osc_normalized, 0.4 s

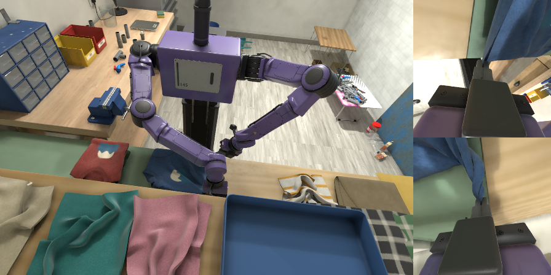R 558 139 836, 37 10 -92, 0 99 11, 3. L 285 144 836, -20 -41 -89, 9 -91 40, 3. Base. Camera 913 91 1686, -65 -2 -76, -11 99 6

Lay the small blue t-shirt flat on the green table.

[0.007, 0.163, -0.105, 0.017, -0.005, -0.002, 0.95, 0.011, 0.168, -0.113, -0.063, -0.032, 0.017, 0.96, 0.000, 0.000, 0.000]
